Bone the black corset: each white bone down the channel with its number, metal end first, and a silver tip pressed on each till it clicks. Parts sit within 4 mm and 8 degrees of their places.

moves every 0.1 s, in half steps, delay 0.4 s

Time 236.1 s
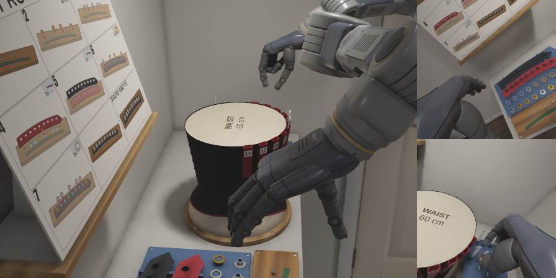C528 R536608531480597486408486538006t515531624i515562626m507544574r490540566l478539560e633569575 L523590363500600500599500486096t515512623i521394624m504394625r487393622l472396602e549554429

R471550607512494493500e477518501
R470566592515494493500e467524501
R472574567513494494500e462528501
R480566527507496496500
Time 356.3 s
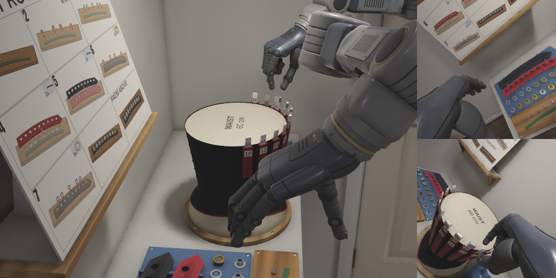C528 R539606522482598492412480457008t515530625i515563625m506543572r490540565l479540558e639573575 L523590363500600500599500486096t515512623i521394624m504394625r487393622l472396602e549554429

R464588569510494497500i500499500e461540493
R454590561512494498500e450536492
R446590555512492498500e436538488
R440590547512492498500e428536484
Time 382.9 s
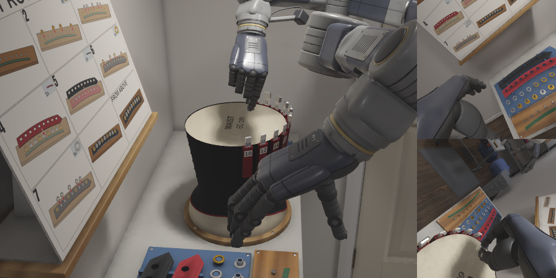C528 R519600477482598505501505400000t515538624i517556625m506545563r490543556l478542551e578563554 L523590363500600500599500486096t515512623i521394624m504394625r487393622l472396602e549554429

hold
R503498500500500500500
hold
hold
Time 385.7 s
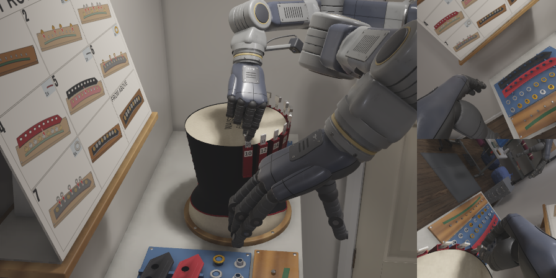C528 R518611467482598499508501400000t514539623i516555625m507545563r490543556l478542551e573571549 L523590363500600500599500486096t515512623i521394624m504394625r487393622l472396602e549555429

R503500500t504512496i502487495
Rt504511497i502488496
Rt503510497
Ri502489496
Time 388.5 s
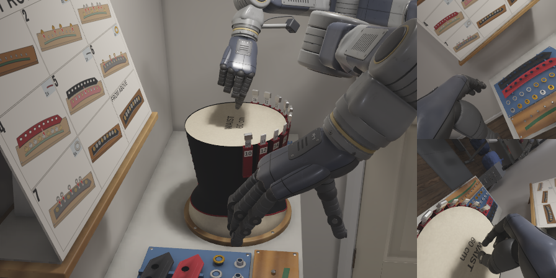C528 R514607502478597503490501401002t515535624i516559625m506544574r490540566l479539560e591570564 L523590363500600500599500486096t515512623i521394624m504394625r487393622l472396602e549554429

R492544616502520506500
R492558607504520505500
R493570599504520505500
R494584588503518503500e509534495
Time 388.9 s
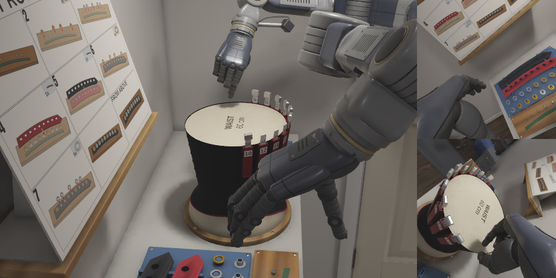C528 R512612529476597507476501403004t515533624i516560625m506544574r490540566l479539560e601574569 L523590363500600500599500486096t515512623i521394624m504394625r487393622l472396602e549554429

R495596576503518503500
R497606559504518505500
R500614544504516505500
R500618528503514503500e497552477
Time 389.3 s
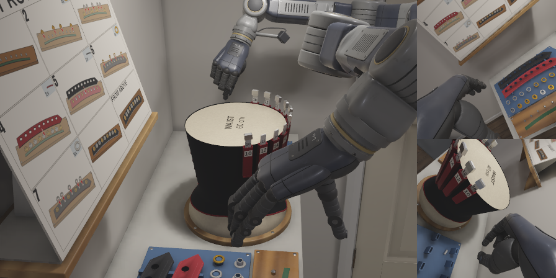C528 R510625554474596512462501408004t515533624i516560625m506544574r490540566l479539560e606582570 L523590363500600500599500486096t515512623i521394624m504394625r487393622l472396602e549554429

R501614514503512503500e490550475
R502588506504508502500e489538478
R503558500503504500500
R503526497
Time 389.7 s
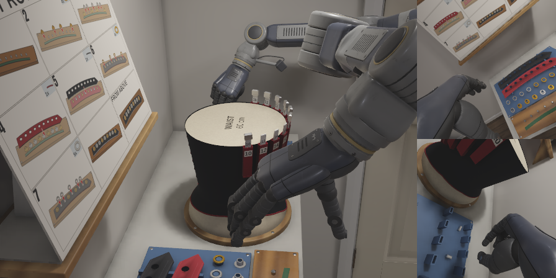C528 R509648568474595517450501413004t515533624i516560625m506544574r490540566l479539560e607592567 L523590363500600500599500486096t515512623i521394624m504394625r487393622l472396602e549554429

R502506496
hold
hold
hold
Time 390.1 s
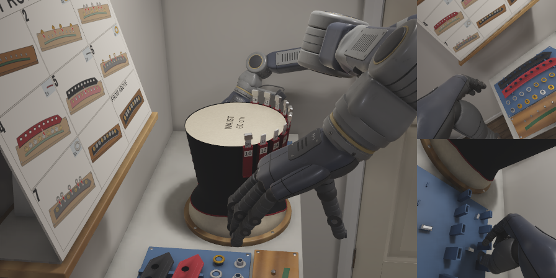C528 R509668571474595520445502417004t515533624i516560625m506544574r490540566l479539560e605601563 L523590363500600500599500486096t515512623i521394624m504394625r487393622l472396602e549554429

hold
hold
R502496499
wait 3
R500512497
R499528498501502502500
R500532500
R502528499
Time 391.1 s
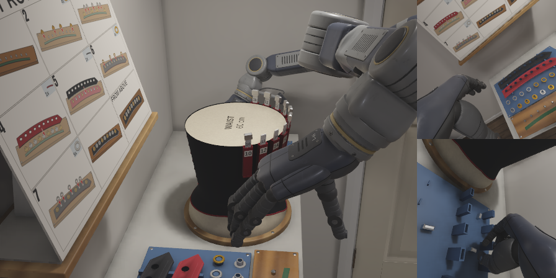C528 R509669571474594520445502417004t515533624i516560625m506544574r490540566l479539560e605601562 L523590363500600500599500486096t515512623i521394624m504394625r487393622l472396602e549554429

R503516497
hold
hold
Rt500503500i500497500
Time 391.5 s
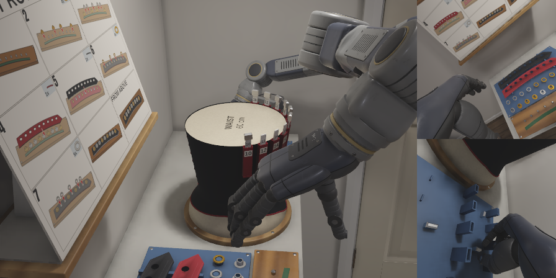C528 R508674571474594520444502417004t515533624i516560625m506544574r490540566l479539560e604603560 L523590363500600500599500486096t515512623i521394624m504394625r487393622l472396602e549554429

Rt500504500i500496500
Ri500495500
Rt500504500i501495500
Rt500501500i500499500
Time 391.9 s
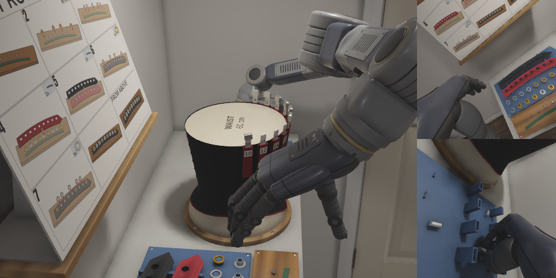C528 R508676571474594520444502417003t515534624i516560625m506544574r490540566l479539560e603604559 L523590363500600500599500486096t515512623i521394624m504394625r487393622l472396602e549554429

Rt501505498i501495498m500500499r500500499l500500499
R502498499t501509497i502491496m500500497r500500497l500500497
Rl501500497
Rt500509497i501491497m500500497r500500497
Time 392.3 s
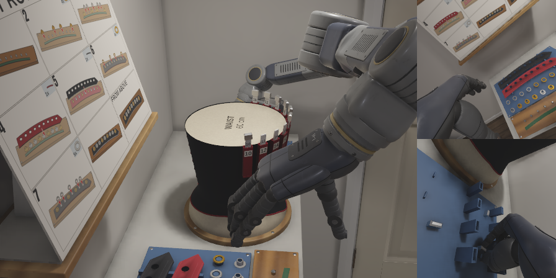C528 R508676571474594520444502417000t515536624i516556626m506544574r490540566l479539560e603604559 L523590363500600500599500486096t515512623i521394624m504394625r487393622l472396602e549554429

Rm500500497r500500497l501501498
R503494497t501509497m500500497l500500498
R503478497m500500497r500500497l500500498
R502456499500498500500m500500497r500500497l500500498
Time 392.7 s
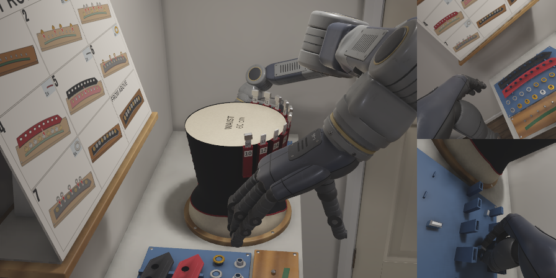C528 R508676571474594520444502417000t515537624i517555625m506544572r490540563l479539557e603604559 L523590363500600500599500486096t515512623i521394624m504394625r487393622l472396602e549554429

R502424496500492500500e506464523
R504396492500484500500m500500497r500501498l500501498e506450529
R506382482500480500500e506446529
R508382472499480498500m500500497l500501498e503448523
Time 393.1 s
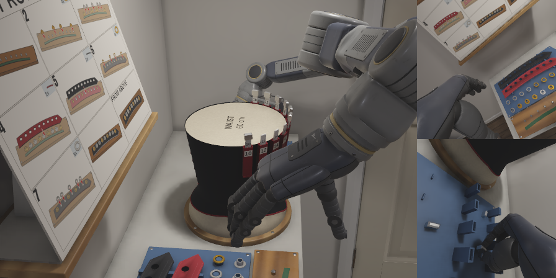C528 R508673571473594520444502417000t515538624i516555625m506544568r491540560l479539554e604604560 L523590363500600500599500486096t515512623i521394624m504394625r487393622l472396602e549554429

R509386461499480498500m500501498r499501499e500450518
R511388450500478500500e500450516
R513396437500476500500
R516406425499476498500m500500499r500502499l500501500
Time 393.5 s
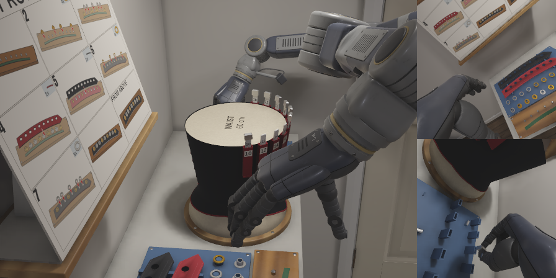C528 R509654569471594518452502412000t515538624i516555625m506544565r491541558l479540552e606595566 L523590363500600500599500486096t515512623i521394624m504394625r487393622l472396602e549554429

R517416414499476498500
R519424407500476500500e487464503
R521434400502476499500e484466500
R522444394500476497500e475472495
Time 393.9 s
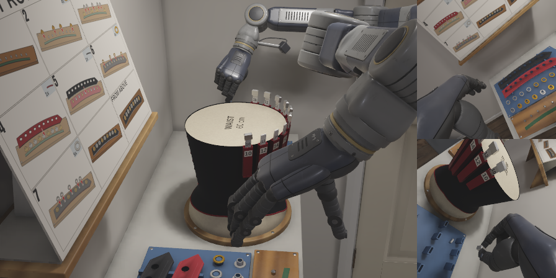C528 R511628557469594512470502405000t515538624i516555625m506545563r490541557l478541551e607584570 L523590363500600500599500486096t515512623i521394624m504394625r487393622l472396602e549554429

R522452388499476498500e474476493
R524460387500478500500e468482490
R524466387500478500500e466486487
R522468386499478498500e455484480
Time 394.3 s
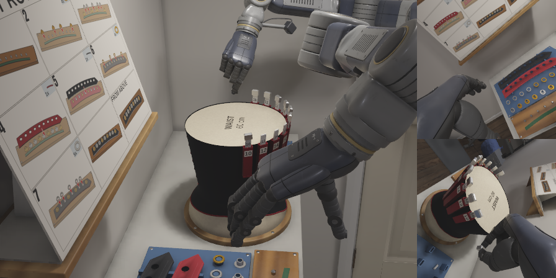C528 R515613536468595507487503401000t515538624i516555625m506545563r490543556l478542551e606577571 L523590363500600500599500486096t515512623i521394624m504394625r487393622l472396602e549554429

R524470384500478500500e452484477
R523474383500478500500e450480474
R523478383500478500500e445480468
R524484384500478500500e440486459
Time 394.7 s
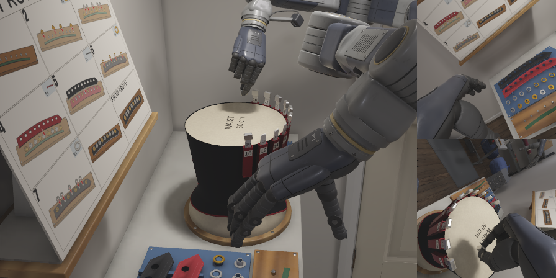C528 R520604512468595502505504400000t515538624i516555625m506545563r490543556l478542551e600572569 L523590363500600500599500486096t515512623i521394624m504394625r487393622l472396602e549554429

R522496386500476500500e438496453
R520510398500476500500e443502453
R513526437499482498500
R503536479
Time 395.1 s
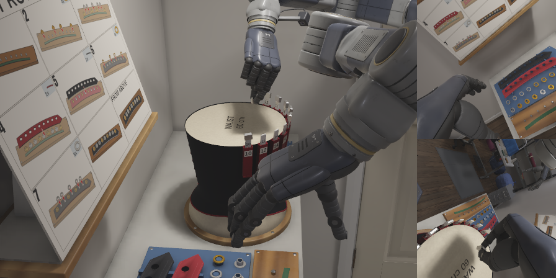C528 R524599486468595497521504402000t515538624i516555625m506545563r490543556l478542551e589567563 L523590363500600500599500486096t515512623i521394624m504394625r487393622l472396602e549554429

R501526502498498501500
hold
hold
hold
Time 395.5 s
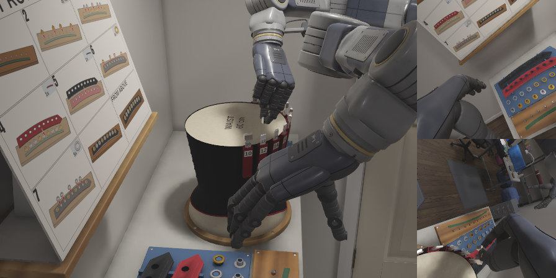C528 R527603468470595493535504407000t515538624i516555625m506545563r490543556l478542551e577567554 L523590363500600500599500486096t515512623i521394624m504394625r487393622l472396602e549554429

hold
hold
R503500500
hold
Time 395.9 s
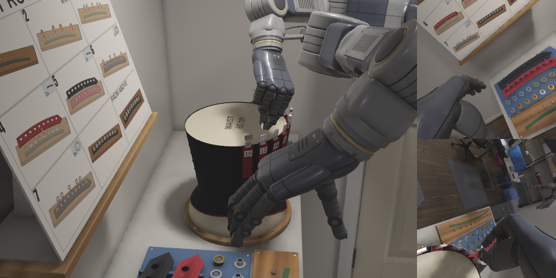C528 R527605469469595492536504407000t515538624i516555625m506545563r490543556l478542551e578570554 L523590363500600500599500486096t515512623i521394624m504394625r487393622l472396602e549554429

R503500500
R503500500
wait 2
R501506502499498498500
R500512503496496498500
R498514504496494498500
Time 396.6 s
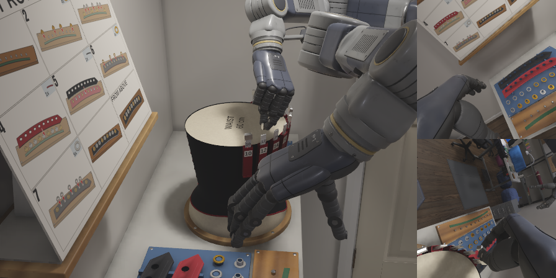C528 R527605469469595492536504407000t515538624i516555625m506545563r490543556l478542551e578570554 L523590363500600500599500486096t515512623i521394624m504394625r487393622l472396602e549554429

R497512505
R500510503499498498500
R501506502
R501504502
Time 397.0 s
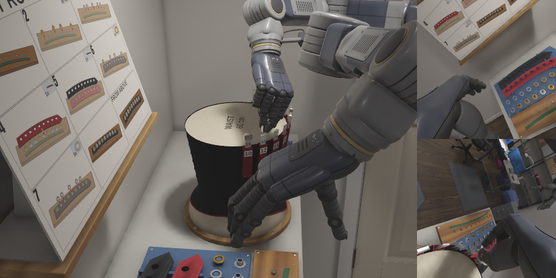C528 R527607469470595490538502407000t515538624i516555625m506545563r490543556l478542551e578572554 L523590363500600500599500486096t515512623i521394624m504394625r487393622l472396602e549554429

R501504502
hold
hold
R503504500t502511497i502488496m500500501
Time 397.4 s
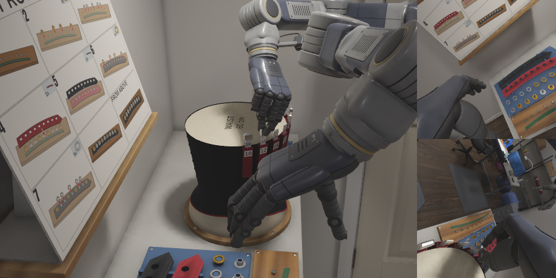C528 R527609470472595489539501408000t515538624i516555625m506545563r490543556l478542551e578574554 L523590363500600500599500486096t515512623i521394624m504394625r487393622l472396602e549554429

R503506500t503518493i504482492
R501508502t503520492i504479490
R501510502t503520492i501477489e500500500
R501512502t504519492m500500499
R500514500t508519492i502479490
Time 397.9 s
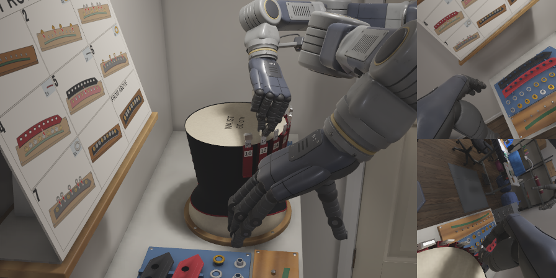C528 R527610470471595489539501408000t515538624i516555625m506545563r490543556l478542551e578575554 L523590363500600500599500486096t515512623i521394624m504394625r487393622l472396602e549554429

hold
hold
hold
hold
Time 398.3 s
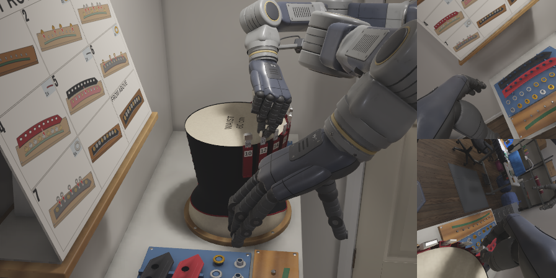C528 R527611470472595489539501408000t512540623i517554625m506545563r490543556l478542551e579575554 L523590363500600500599500486096t515512623i521394624m504394625r487393622l472396602e549554429

R500502500t510518493i504481492
R499496498t510516495i503484494
R500496497t509514496i502486495
Rt508512496i502487495
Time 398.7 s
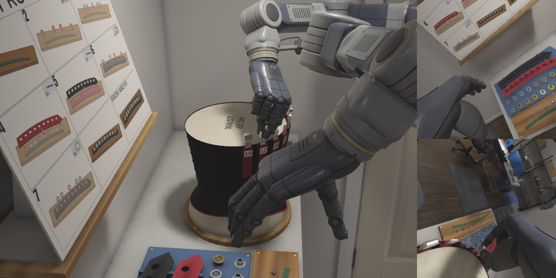C528 R527611470471595488539500408000t512539623i516554625m506545563r490543556l478542551e579575554 L523590363500600500599500486096t515512623i521394624m504394625r487393622l472396602e549554429

Rt506512496i502488495
Rt506511496i502489496
hold
Rt504508497i501492497
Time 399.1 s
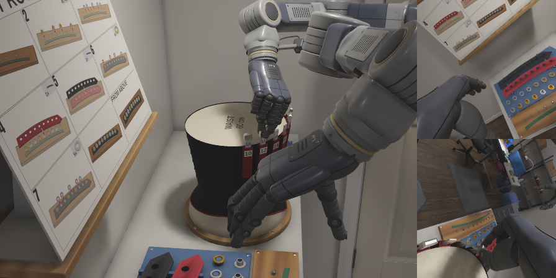C528 R526611470472595489539501408000t515539624i516555625m506545562r490543556l478542551e578575554 L523590363500600500599500486096t515512623i521394624m504394625r487393622l472396602e549554429

Rt501503499i500497499
Rt500499500i500501500
Rt500498500i500502500
Rt500497500i500503500
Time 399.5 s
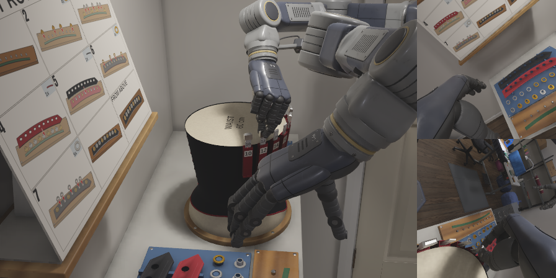C528 R526611470471595489539501408000t516538624i516555625m506545562r490543556l478542551e578575554 L523590363500600500599500486096t515512623i521394624m504394625r487393622l472396602e549554429

Rt500496500i499504500
Rt500495500i499506500m500499505r500498503l501498502
Rm500499504r500497504l500499502
Rm500499507r500499505l501498505
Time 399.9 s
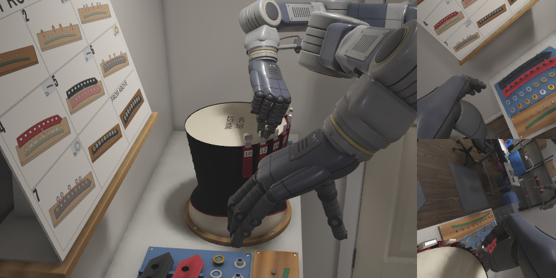C528 R527611470472595489539501408000t515536624i516556626m506545562r490543556l478542551e578575554 L523590363500600500599500486096t515512623i521394624m504394625r487393622l472396602e549554429

Rm500500504r500499503l500499504
R503496500m500501504
R503478497m500500502r500500502l500500502
R504460502m500500502r500500502
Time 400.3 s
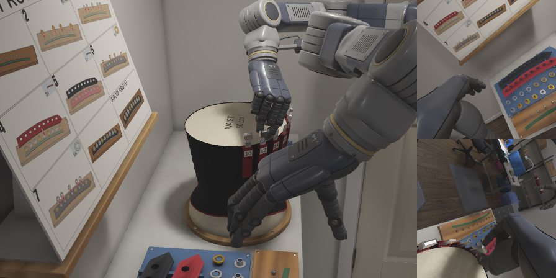C528 R526611470472595489539501408007t515531624i515562625m506544566r490541558l478541553e578575554 L523590363500600500599500486096t515512623i521394624m504394625r487393622l472396602e549554429

R504454533502506499500m500500502r500500502l500500502e511470514
R503458573502514493500t500502500i500498500m500500503r500500503l501500502e535476533
R503470604501518492500t500504499i501495499m500499502r500500502e550488542
R503482620501520492500t500502500i500498500r500500502e556494542
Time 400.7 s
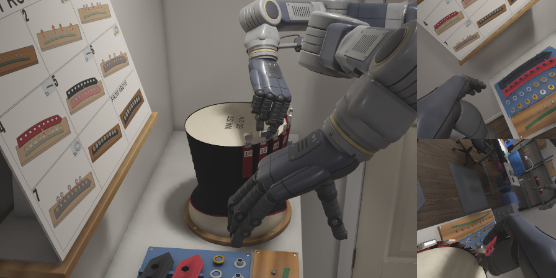C528 R527609470472595489539501408009t515530624i515563626m506544571r490540562l478539557e578574554 L523590363500600500599500486096t515512623i521394624m504394625r487393622l472396602e549554429

R502488625504520492500t500502500i500497499e553498536
R501488624504518492500t500499501i500502501e548490530
R500494622502518490500i500501500e543492524
R501502621502520490500e537498519
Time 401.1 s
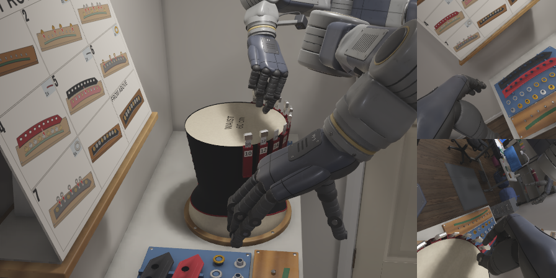C528 R527601480474596491533500406007t515531624i515562626m507544573r490540565l479539559e585569560 L523590363500600500599500486096t515512623i521394624m504394625r487393622l472396602e549554429

R501520618502522490500e537506516
R503540614502522490500e531514513
R503562604501520489500e522520508
R504580593501520489500
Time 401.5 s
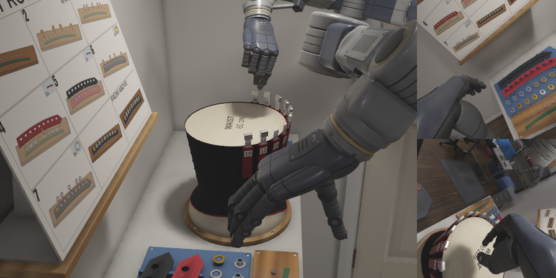C528 R527599511480598496517500401005t515532624i516561626m507543574r490540566l479539559e597568568 L523590363500600500599500486096t515512623i521394624m504394625r487393622l472396602e549554429

R504594577501520492500
R505602566502518493500e509542498
R506608555502516493500e503540495
R504612546499516493500e498546488
